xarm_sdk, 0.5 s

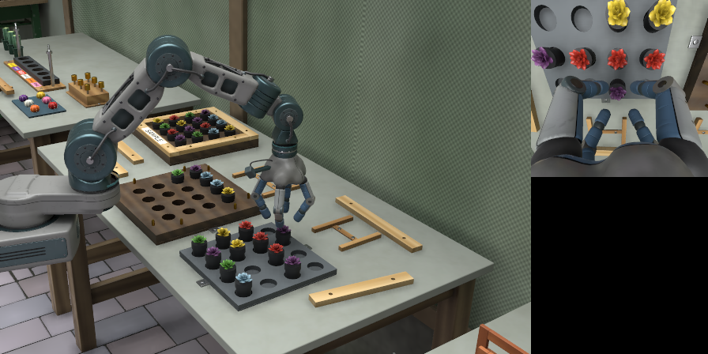R 648 -126 90, -1 1 -100, 50 87 0, 55, tips 0 -37 158, 37 0 158, 0 37 158, -37 0 157. Base. Camera 88 -1547 894, 31 85 -42, 94 -34 1
arm.set_servo_cartesian([647.6, -125.8, 90.4, 179.9, -0.4, 150.0])
arm.set_gripper_position(293)
arm.move_thumb(0.0, -37.4, 157.5)
arm.move_index(37.4, 0.0, 157.9)
arm.move_middle(0.0, 36.8, 157.6)
arm.move_ring(-36.8, 0.0, 157.3)
base.move(0.0, 0.0, 0.0)

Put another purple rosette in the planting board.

arm.set_servo_cartesian([649.5, -129.8, 87.2, 179.9, 0.0, 150.0])
arm.set_gripper_position(284)
arm.move_thumb(0.0, -34.8, 157.5)
arm.move_index(34.4, 0.0, 157.8)
arm.move_middle(0.0, 34.4, 157.6)
arm.move_ring(-34.9, 0.0, 157.2)
